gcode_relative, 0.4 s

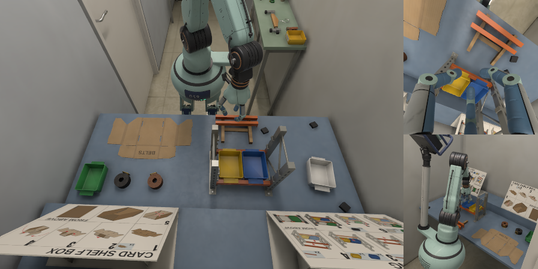R 333 163 237, 5 -3 -100, 1 100 -3, 40, tips 0 -28 146, 24 14 146, -25 14 147. Base. Camera 801 68 842, -52 -4 -86, -4 100 -2

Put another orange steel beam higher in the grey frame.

G91 G1 X-56.4 Y31.2 Z-88.6 A1.1 B1.7 C-17.8 S40.6
